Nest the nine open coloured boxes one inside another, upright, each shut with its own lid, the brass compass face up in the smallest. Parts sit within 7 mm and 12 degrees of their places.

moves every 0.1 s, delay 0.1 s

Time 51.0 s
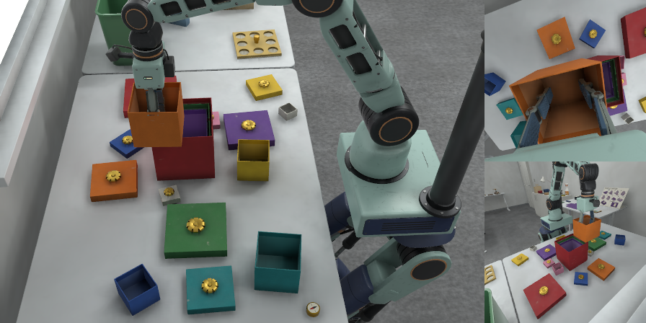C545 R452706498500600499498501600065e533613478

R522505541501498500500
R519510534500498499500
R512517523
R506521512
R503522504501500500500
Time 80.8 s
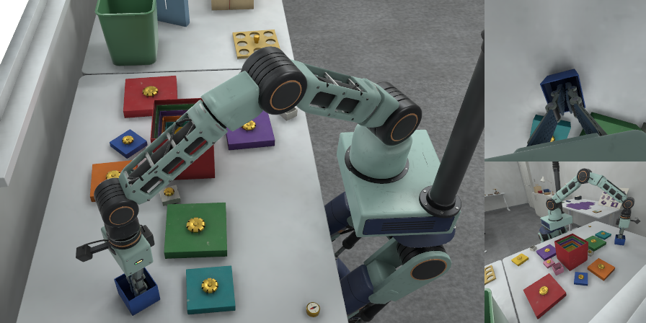C545 R443753411500600500442500582005e513641445

hold
hold
hold
hold
R500499500
R500495500
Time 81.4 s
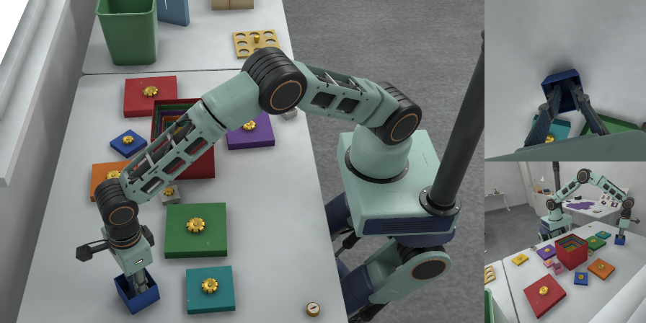C545 R443753411500600500442500582026e513641445

R500489501
R501482504500501500500
R502476510
R503473521500502500500
R505472531500504500500
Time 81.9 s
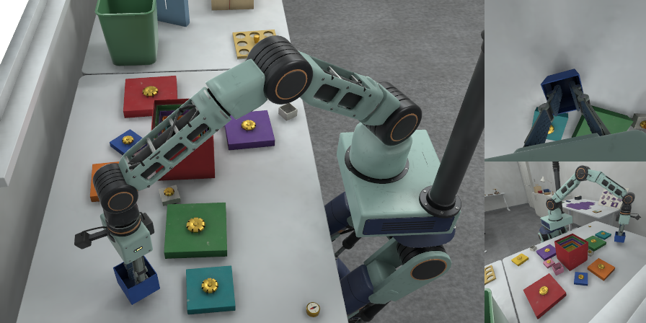C545 R444746413500600500443500582026e515637447

R507472540500505499500
R508473544500506499500e516476519
R508475547500507499500
R509475548500507500500
R509477549501508500500
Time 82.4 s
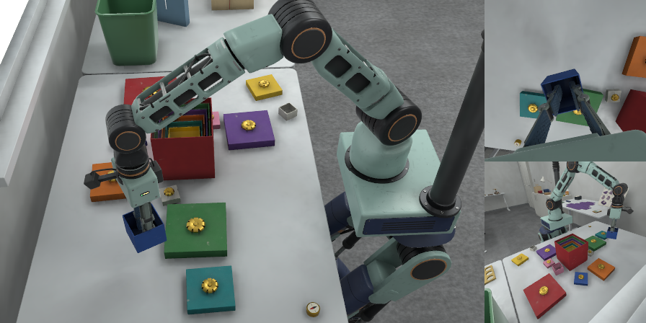C545 R448729438499600499452500588026e524623458

R509478549501509499500
R509479550500509499500
R509479551500509499500
R510480551501508499500
R509482550501508499500
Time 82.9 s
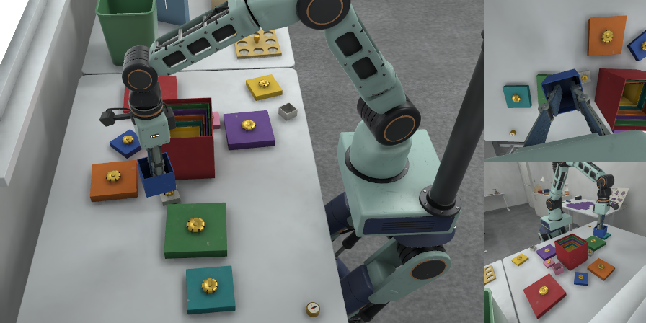C545 R453717465500600499468501595026e533614469

R509483551500509500500
R510485553500509500500
R510488554501509500500
R509493553501508499500
R509500550500507499500
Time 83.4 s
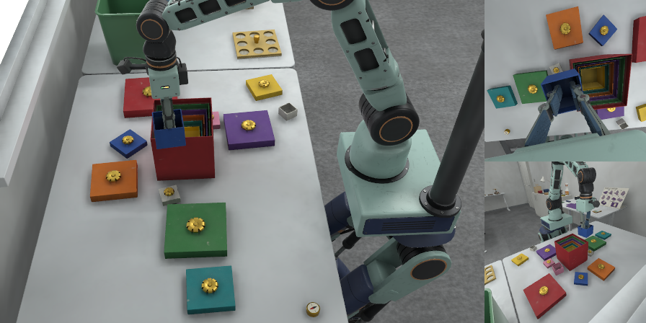C545 R458709494499600500484500599026e539610478

R508509546500506500500
R506519537501505500500
R505527527501503500500
R503530517
R501529508
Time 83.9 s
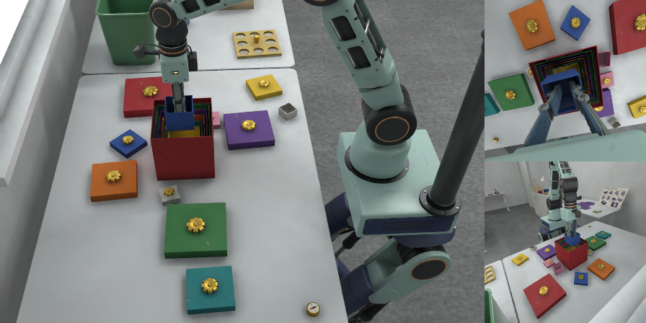C545 R461719515500600500492500600026e536611485

R500526503
R499520501
R500513500500501500500
R500508499
R500504499
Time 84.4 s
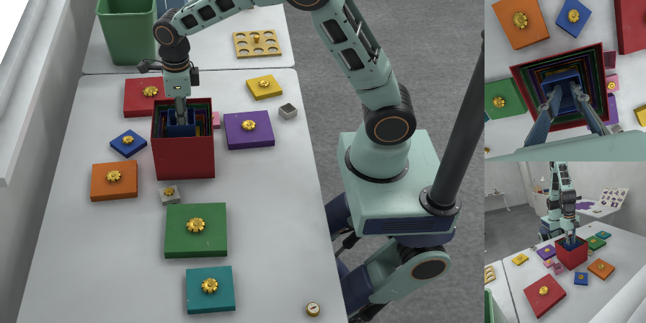C545 R462730516500600500493500600026e531614486

hold
R500500500
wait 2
R501505501
R502511501
R502520501
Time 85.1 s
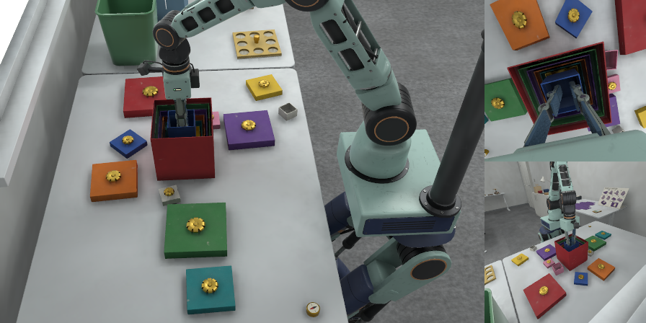C545 R462731516500600500493500600026e530615486

R501526500e488509498
R500529500
R499527500
R500521500
R500515500
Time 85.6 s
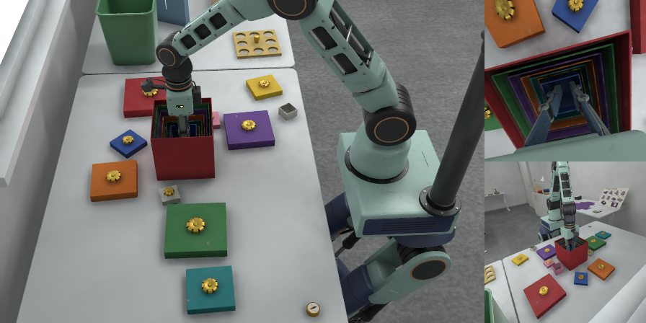C545 R462745516500600500493500600026e524620487

R500509500
R500505500
hold
R500501500
hold
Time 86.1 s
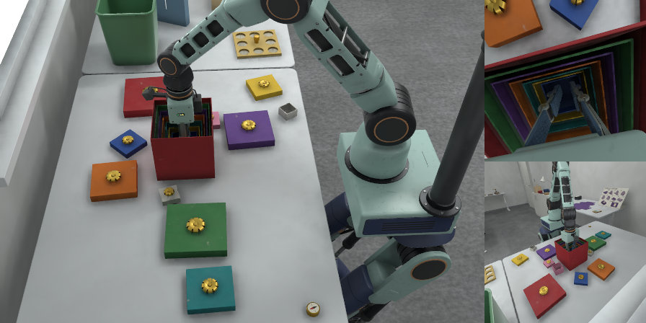C545 R462750516500600500493500600026e521622487

hold
R500500500500500500490
R500500500500500500490
R500500500500500500490
R500500500500500500487
hold
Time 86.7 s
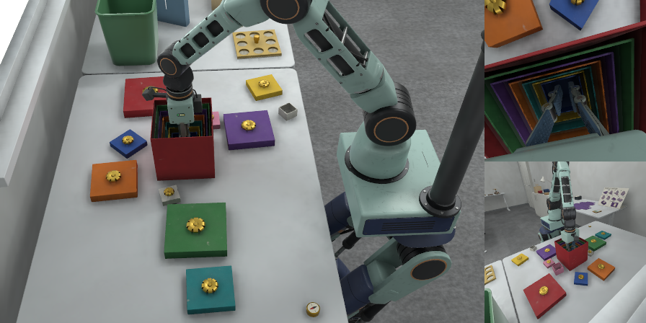C545 R462750516500600500493500600015e521622487

hold
hold
hold
R500496500
R500490500
R500480500
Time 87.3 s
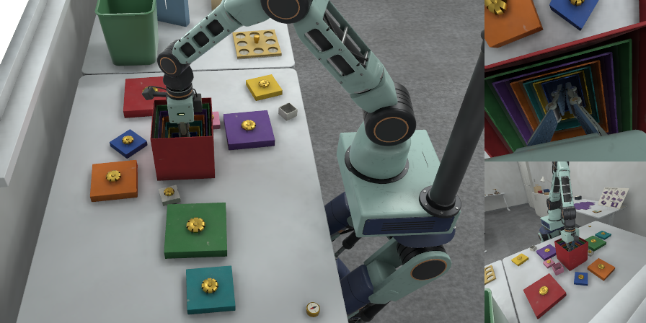C545 R462749516500600500493500600004e522621487

R500469500
R500460503
R499454506500501500500
R497451512500502500500
R495455519500503499500
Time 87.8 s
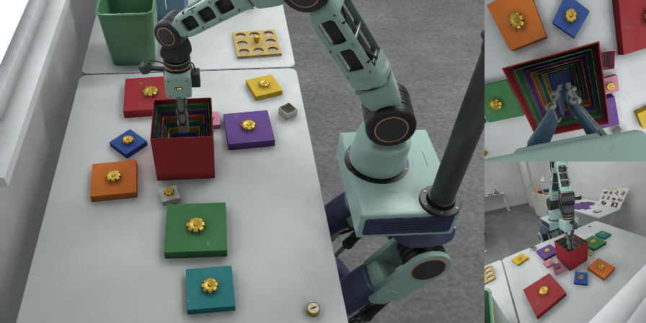C545 R462728518499600500494500600004e530615486

R492463529500505499500
R491474538500507499500
R490488540500507500500
R489498541500507500500
R491511535500507500500
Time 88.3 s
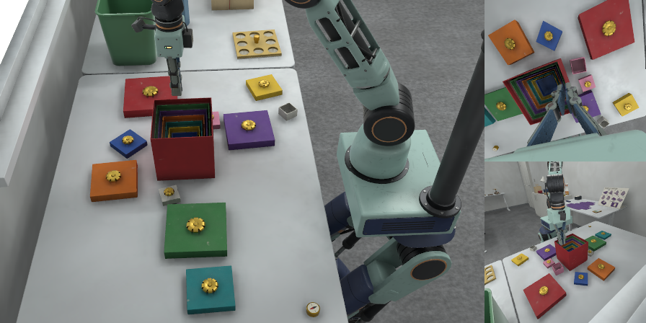C545 R457713536500600500505500600004e529616492

R493524529500505500500
R494532521500503500500
R496537513
R498534506501501501500
R499526503
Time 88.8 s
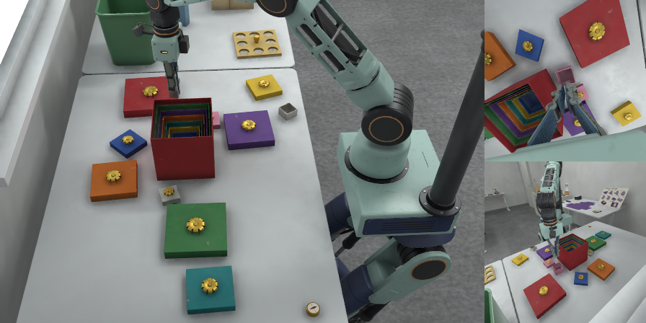C545 R454728548501600499512501599004e519626500

R499517501
R500510500
R501506500
hold
hold
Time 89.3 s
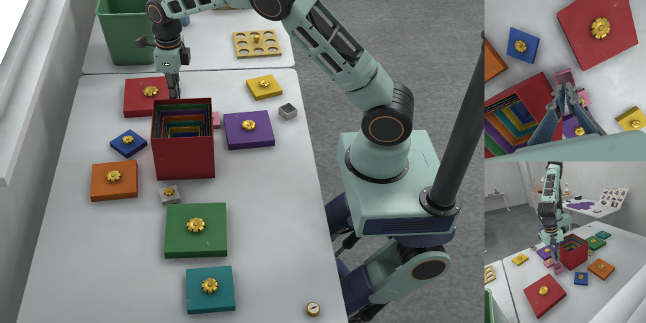C545 R454736549500600500513500599004e517628501

hold
R500505500
R500511500500499500500
R499517500500497500500
R499520501500496500500
R500521500500497500500
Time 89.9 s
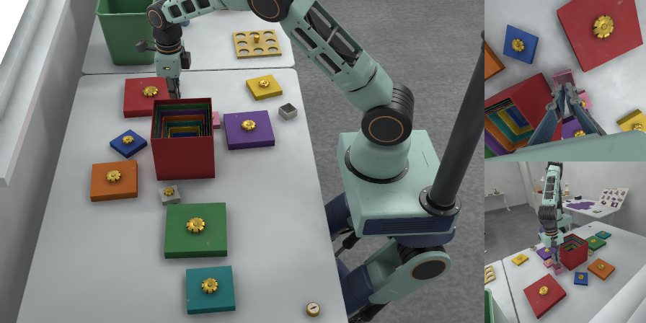C545 R453740549500600500511500599004e516630502

R500518500
R500512500
R500508500
R500504500
hold
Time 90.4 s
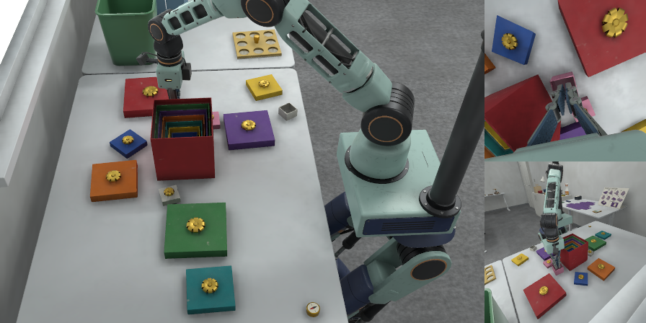C545 R453748549500600500508500600004e513633503

hold
hold
R500500500500500500522
hold
hold
hold
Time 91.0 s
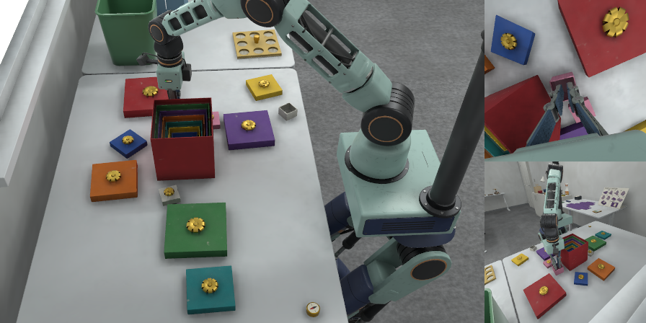C545 R453749549500600500508500600017e513633503

hold
hold
R500498500
R500493500e500498496
R500485500
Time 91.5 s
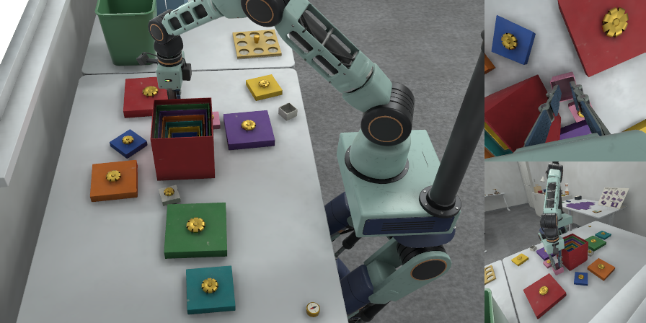C545 R453748549500600500508500600026e513633503

R500477500
R500470500
R500462499
R501455498
R501450497
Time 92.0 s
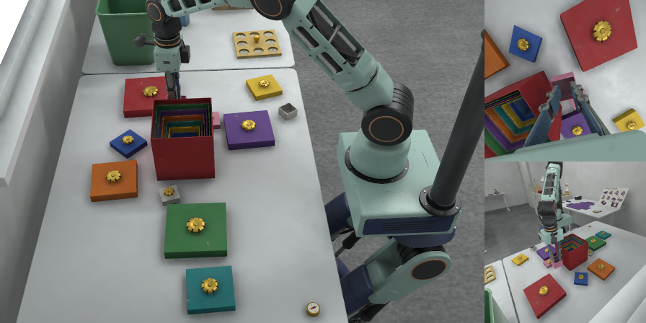C545 R453732548500600500508500600026e517628501

R501451495
R501452494500499500500
R502458492
R503467489500499499500
R503477485500498499500
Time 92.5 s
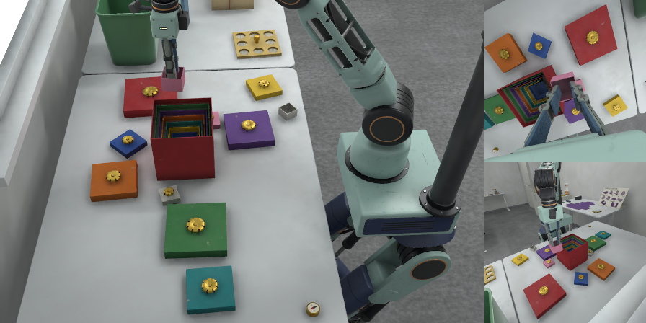C545 R454706545499600500507500600026e526620497

R505488482499497499500
R506498476499497500500
R507504470500496500500
R509510464500494500500
R510517460500494500500
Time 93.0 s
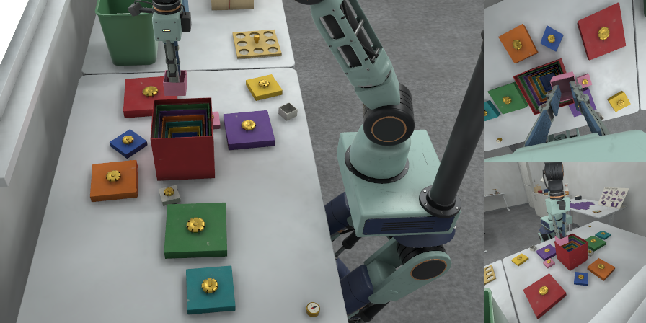C545 R458703532500600500500500600026e532614492

R509526463500495499500
R506533472500497499500
R503535482499498500500
R502533491
R501528497
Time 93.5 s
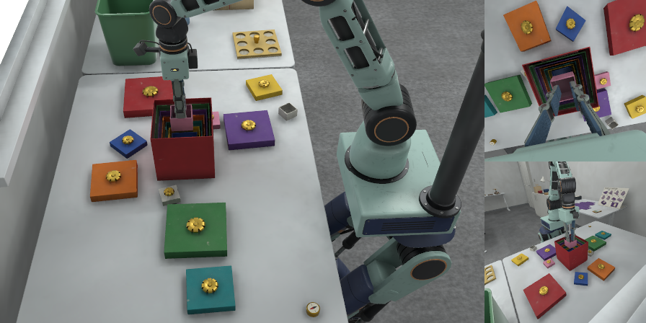C545 R461719517500600500493500600026e535612486

R500523499
R500516500
R500510500
R500505500
R500502500
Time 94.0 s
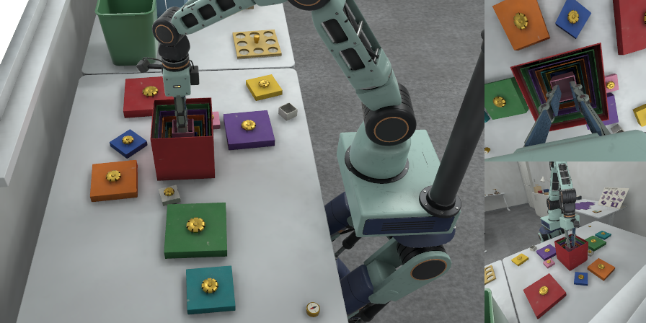C545 R461729516500600500493500600026e531614486

R500501500
hold
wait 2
R501506500
R501514500
R500523500e488507498
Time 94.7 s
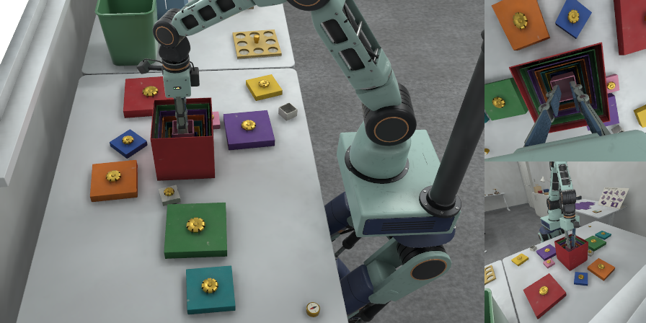C545 R462730516500600500493500600026e531615487

R500528500
R500525499
R500519501
R500512500
R500506499
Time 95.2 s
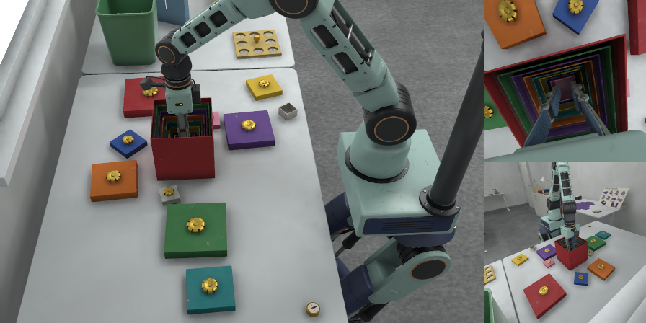C545 R462743516500600500493500600026e524619487

R500503500
hold
hold
hold
R500500500500500500490
R500500500500500500490
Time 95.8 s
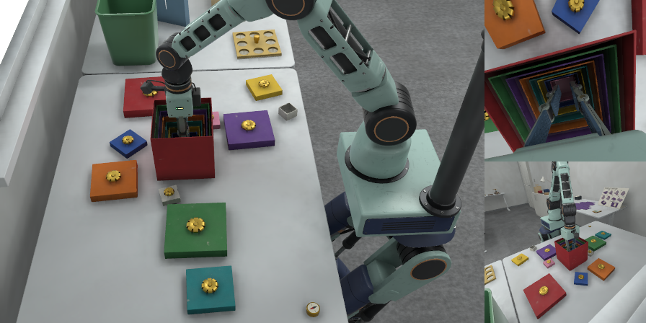C545 R462744516500600500493500600026e524619487

R500500500500500500490
R500500500500500500488
hold
hold
hold
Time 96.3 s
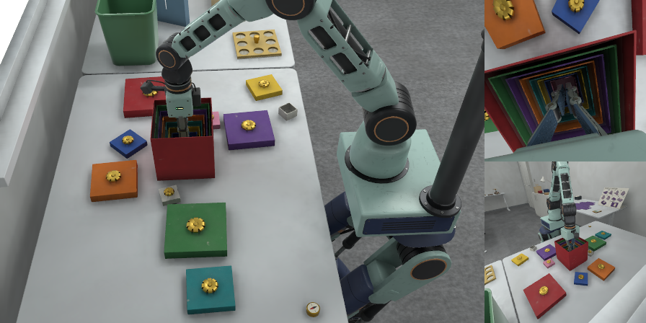C545 R462745516500600500493500600005e524619487

hold
R500496500
R500490500
R501480499
R501470498
R503461495
R506454491500499500500
